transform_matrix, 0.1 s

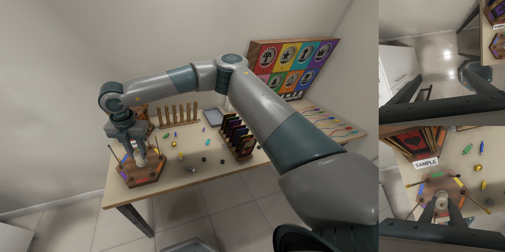R 498 86 80, 0 0 -100, -34 -94 0, 36. L 458 536 295, 0 0 -100, 0 -100 0, 128. Base. Head -16 42. Camera 135 -20 526, 71 -21 -67, -27 -96 0
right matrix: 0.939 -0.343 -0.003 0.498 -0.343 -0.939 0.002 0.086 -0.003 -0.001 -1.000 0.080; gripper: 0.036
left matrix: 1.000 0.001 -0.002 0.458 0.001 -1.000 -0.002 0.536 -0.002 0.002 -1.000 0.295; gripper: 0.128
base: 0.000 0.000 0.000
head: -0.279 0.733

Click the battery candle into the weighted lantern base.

right matrix: 0.940 -0.342 -0.002 0.498 -0.342 -0.940 0.002 0.086 -0.003 -0.001 -1.000 0.071; gripper: 0.027
left matrix: 1.000 0.001 -0.001 0.458 0.001 -1.000 -0.001 0.536 -0.001 0.001 -1.000 0.295
base: 0.000 0.000 0.001
